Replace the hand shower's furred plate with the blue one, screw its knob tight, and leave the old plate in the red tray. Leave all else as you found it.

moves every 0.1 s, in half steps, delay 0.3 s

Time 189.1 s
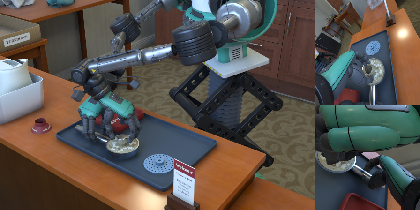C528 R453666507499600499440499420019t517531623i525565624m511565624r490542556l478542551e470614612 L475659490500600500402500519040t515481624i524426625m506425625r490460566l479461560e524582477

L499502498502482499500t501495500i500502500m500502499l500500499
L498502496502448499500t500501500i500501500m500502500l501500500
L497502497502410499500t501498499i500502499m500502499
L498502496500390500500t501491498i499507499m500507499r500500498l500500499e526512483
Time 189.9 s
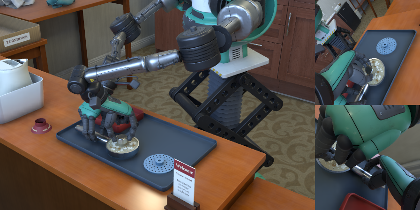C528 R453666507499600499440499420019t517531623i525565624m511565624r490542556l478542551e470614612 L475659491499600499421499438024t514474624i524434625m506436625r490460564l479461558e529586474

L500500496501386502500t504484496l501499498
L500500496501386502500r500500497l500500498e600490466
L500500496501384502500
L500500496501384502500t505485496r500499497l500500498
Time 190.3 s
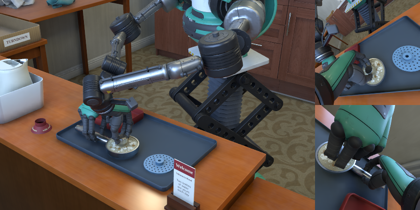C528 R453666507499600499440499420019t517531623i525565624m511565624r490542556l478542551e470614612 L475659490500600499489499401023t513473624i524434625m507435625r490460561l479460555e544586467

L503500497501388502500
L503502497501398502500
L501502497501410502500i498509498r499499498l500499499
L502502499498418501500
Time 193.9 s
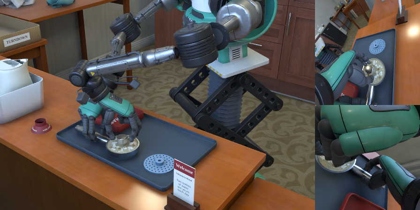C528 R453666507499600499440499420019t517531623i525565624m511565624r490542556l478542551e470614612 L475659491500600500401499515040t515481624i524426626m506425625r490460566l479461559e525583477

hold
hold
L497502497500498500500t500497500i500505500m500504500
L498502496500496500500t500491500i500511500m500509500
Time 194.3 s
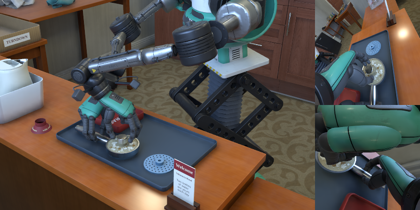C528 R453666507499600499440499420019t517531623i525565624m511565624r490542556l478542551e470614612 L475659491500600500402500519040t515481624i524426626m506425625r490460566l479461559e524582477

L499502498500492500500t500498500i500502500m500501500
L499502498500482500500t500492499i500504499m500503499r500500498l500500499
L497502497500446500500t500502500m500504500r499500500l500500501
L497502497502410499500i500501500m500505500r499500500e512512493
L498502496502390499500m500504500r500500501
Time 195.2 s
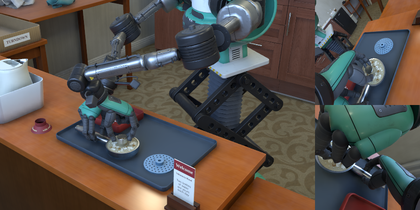C528 R453666507499600499440499420019t517531623i525565624m511565624r490542556l478542551e470614612 L475659490500600500416500446029t515477624i524432626m506434625r490460566l478461560e529586474

L498500496503386501500t503484496i499509498m499508497r500500497l500500497e591496463
L500500496503386501500r500500497
L500500496501386502500r500500497l500500498
L501500497501384502500r500500497l501499498
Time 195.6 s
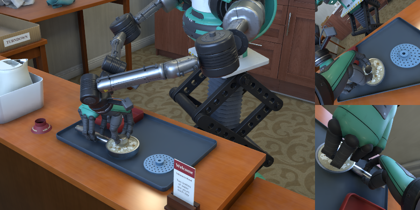C528 R453666507499600499440499420019t517531623i525565624m511565624r490542556l478542551e470614612 L475659490500600499479499402023t514473624i524434625m506435625r490460563l479461557e544586467

L501500497501386502500e594480488
L501500497501398502500r500499497l500499498
L501502497499410503500
L501502497498418501500i498510497r500499498l500500498
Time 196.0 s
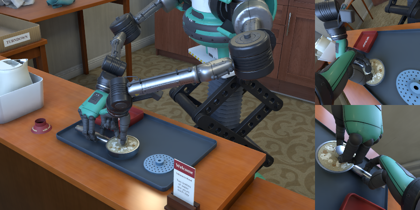C528 R453666507499600499440499420019t517531623i525565624m511565624r490542556l478542551e470614612 L475659490501600500556499417023t514472624i524434625m506435625r490460560l479460554e564584463

L499500498498424501500
L499502498498426501500
L500500500499432503500r499499499l500499499
L499500498499456503500
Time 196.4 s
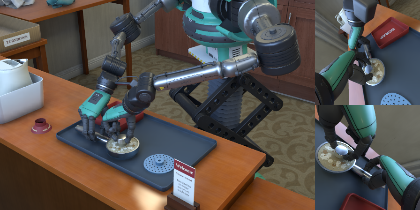C528 R453666507499600499440499420019t517531623i525565624m511565624r490542556l478542551e470614612 L476659490501600500593499462023t515472624i524433625m506435625r490459557l479459552e573582462

hold
L497500499500496500500r500499499
hold
hold
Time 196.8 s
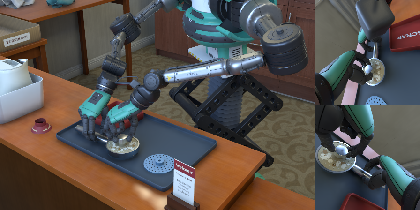C528 R453666507499600499440499420019t517531623i525565624m511565624r490542556l478542551e470614611 L476659490500600500600500493023t515472624i524433625m506435625r490458556l478458551e575582463

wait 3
L497498499
hold
hold
L497498499500508500500t501493498i499505499m500503499
L497498499500520500500t500499500i500500501m500500501
L500500500499540498500t500501500i500499500m500499500
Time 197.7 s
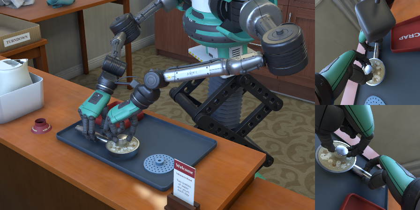C528 R453666507499600499440499420019t517531623i525565624m511565624r490542556l478542551e470614612 L476659490500600500600500494023t515472624i524433625m505435625r490458556l478458551e575582463

L500500500501560497500t500501500i500499500m500498500
L497502499501570497500t500502500i500498499m500498499
L497502499502578499500t500503499i500498499m500498499
L498502501500584500500t499507500i500495500m500493500r500500503l500500502
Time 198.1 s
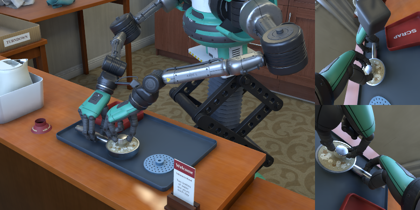C528 R453666507499600499440499420019t517531623i525565624m511565624r490542556l478542551e470614612 L476658490500600500593499463028t515474624i524431626m505433625r490458556l478458551e574582462

L498502501503592501500t500505500i500495500m501492500r500501504l500501503
L496500500502602499500i500497500m501494500r500502507l501503504e424510505
L496500500502610499500m501499500l501502505
L496500500500614500500r500500504l500500503
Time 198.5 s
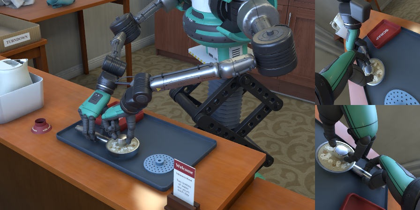C528 R453666507499600499440499420019t517531623i525565624m511565624r490542556l478542551e470614612 L476658490500600499564499423038t515480624i524426626m506427625r490458558l478459553e566583462

L498504501500616500500r500500502l500500503e396510525
L498502501499616498500r500500502
L497502499497616499500l500500502
L497502499497614499500r500500502e416498538
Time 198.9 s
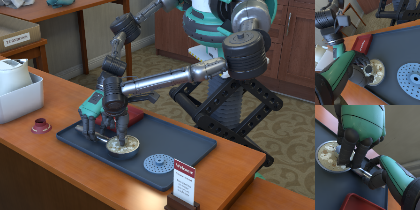C528 R453666507499600499440499420019t517531623i525565624m511565624r490542556l478542551e470614612 L475658490499600500491500400040t515481624i524426625m506426625r490459564l478460557e548586466

L497502499497614499500l500500501
L499502498497616499500
L499502498497616499500e455488527
L499502498496616500500l501500500
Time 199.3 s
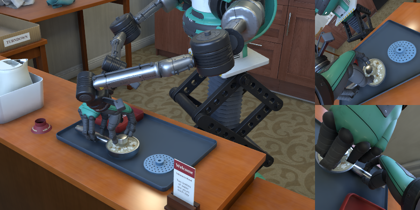C528 R453666507499600499440499420019t517531623i525565624m511565624r490542556l478542551e470614612 L475658491499600501423500436040t515481624i524426625m507426625r490459566l478460559e531586473

L498502496496602500500
L498502496497562499500
hold
hold
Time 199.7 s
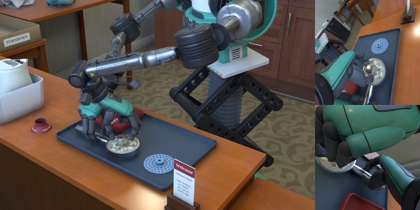C528 R453666507499600499440499420019t517531623i525565624m511565624r490542556l478542551e470614611 L475658491499600501400499509040t515481624i524426625m507426625r490459566l479461559e525584477

L499504498
hold
Lt500497500i500504500m500503500
L497502497500498500500t500491500i500509500m500509500
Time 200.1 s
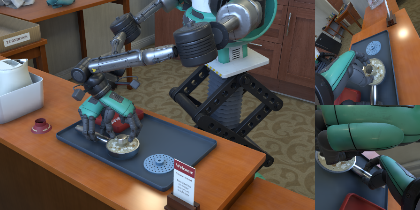C528 R453666507499600499440499420019t517531623i525565624m511565624r490542556l478542551e470614612 L475658491500600500402500519040t515481624i524426625m507426625r490459566l479461559e525583477

L497502497500496500500t500498500i500501500m500501500
L497502497500490500500t500493499i500502499m500503499r500500499l500500499
L499502498500476500500t501489498i499505499m500504499r500500497l500500497e500498500
L499502498500440500500t501484496i499509498m499508498
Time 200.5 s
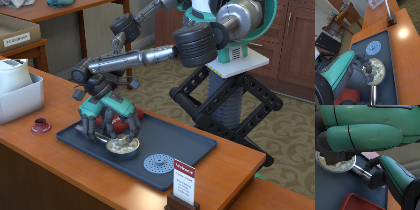C528 R453666507499600499440499420019t517531623i525565624m511565624r490542556l478542551e470614612 L475658490500600500401500517029t515475624i524431625m507432625r490459566l479461559e525583477

L498500496500406500500t501485496r500500497
L498502496502388499500t502485496r500500497l501499498e529514482
L498500496502384499500t503485496i499508498m500506498l501499498
L498500496503384501500r500500497l501499498
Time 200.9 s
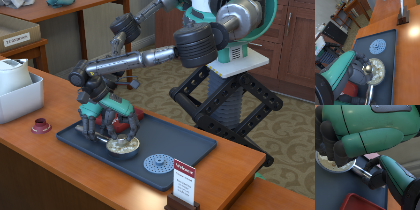C528 R453666507499600499440499420019t517531623i525565624m511565624r490542556l478542551e470614611 L475659490499600499404499470025t514472624i524432625m506434624r490460563l479461557e526585476

L498500496501384502500r500500497l500500498e573502462
L501500497501384502500
L501500497503384501500r500499497l500500498
L501500497503384501500e601492468
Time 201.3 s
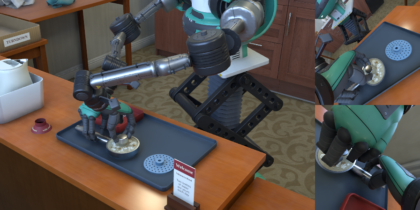C528 R453666507499600499440499420019t517531623i525565624m511565624r490542556l478542551e470614612 L475659490500600499454499411024t514472624i524433625m506434624r490460559l479460554e536586470

L498500496503384501500
L499500498503384501500t504485496r499499499l500499499
L501500497501388502500
L501500497501400502500
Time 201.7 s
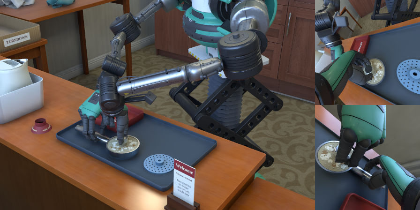C528 R453666507499600499440499420019t517531623i525565624m511565624r490542556l478542551e470614612 L475659490500600499523499403024t514472624i524433625m506434624r490459557l479459552e555585464

L499502498501410502500r500499499l500499499e556482499
L499502498501418502500
L499500498501422502500
L500502500501426502500
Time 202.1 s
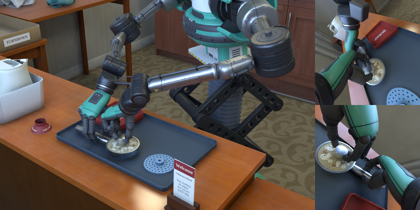C528 R453666507499600499440499420019t517531623i525565624m511565624r490542556l478542551e470614612 L476658489500600499585499447024t515472624i524432625m506434624r490458556l478458551e571582462

L497500499501436502500
L496500500501460502500
hold
hold
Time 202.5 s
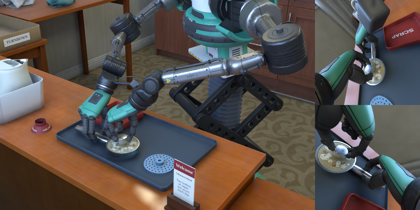C528 R453666507499600499440499420019t517531623i525565624m511565624r490542556l478542551e470614612 L476658490500600500600500490024t515472624i524432625m506434624r490457556l478458551e576581463

hold
L495500498500508500500t502490498i499506499m500503499
L497500499499520498500t500498500i500501500m500501500
L497502499499542498500t500501500i500499500m500499500
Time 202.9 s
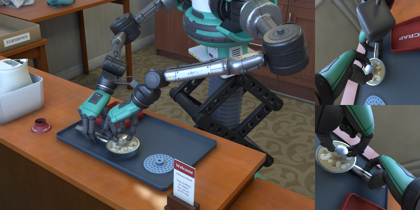C528 R453666507499600499440499420019t517531623i525565624m511565624r490542556l478542551e470614612 L476658490499600500600501493024t515472624i524432625m506434624r490457556l478458551e576582463

L497502499501562497500t499501500i500499500m500498500
L497502499502572499500t500502500i500498500m500498500
L495500498500580500500t500502500i500498500m500497500
L497502499500586500500t500505500i500495500m500495500r500501502l500501501
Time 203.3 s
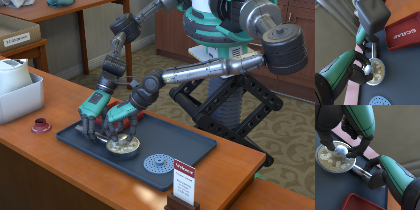C528 R453666507499600499440499420019t517531623i525565624m511565624r490542556l478542551e470614612 L476658490501600500593499462027t515474624i524431625m506432625r490457556l478458551e574581462

L496500500502592499500t500505500i500495500m500495500r500503503l501502505
L496500502502602499500i500497500r500502506l500502503
L496500502502610499500t500503500r500501504l501502505e408512512
L496502502500616500500r500500503l500501504
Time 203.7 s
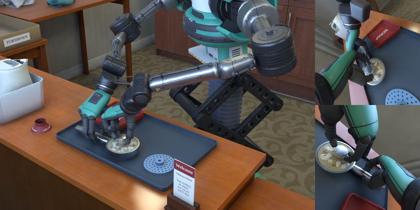C528 R453666507499600499440499420019t517531623i525565624m511565624r490542556l478542551e470614612 L476658489500600499562499422036t515478624i524426625m506428625r490459558l478459552e566583462

L496502500500616500500r500500502l501501504
L497502499499616498500r500500502l500500502e399508532
L499502498499614498500r500500502l500500502
L497502499497614499500r500500502l500500501
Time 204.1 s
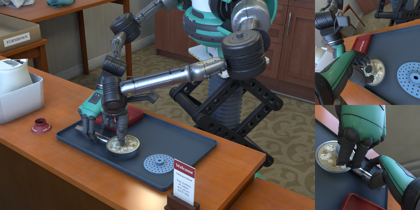C528 R453666507499600499440499420019t517531623i525565624m511565624r490542556l478542551e470614612 L475658490499600500479500402040t515480624i524425625m506426625r490460563l479461558e547586466

L497502499497616499500r500500502e429492538
L499502498496616500500r500500502
L499502498496616500500
L499502498497614499500e471482518
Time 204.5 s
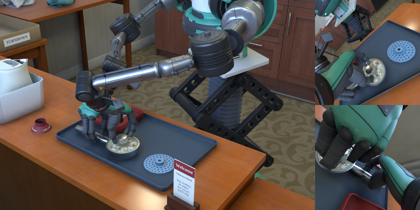C528 R453666507499600499440499420019t517531623i525565624m511565624r490542556l478542551e470614612 L475658491499600501416500446040t515481624i524425625m506426625r490460565l478461559e531586473

L498502496497598499500
L498502496497558499500
hold
L497502497
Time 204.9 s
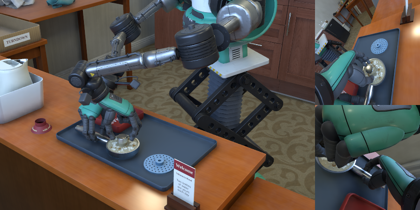C528 R453666507499600499440499420019t517531623i525565624m511565624r490542556l478542551e470614611 L475658491499600501401499515040t515481624i524425625m506426625r490460566l478461559e525583477

hold
Lt500499500i500501500
L499502498t500493500i500507500m501506500
L499502498500496500500t500492500i500509500m501508500
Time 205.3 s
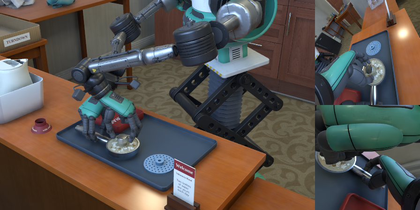C528 R453666507499600499440499420019t517531623i525565624m511565624r490542556l478542551e470614611 L475658491500600500402500519040t515481624i524425625m506426625r490460566l478461559e525583477

L499502498500492500500t500496500i499502500m500501500r500500499
L499502498500486500500t500501500i499501500m500500501r500499500
L499502498500454500500m500504500
L497502497500416500500i501500500m500504500r500500501e512512493
L496502495502392499500m500505500
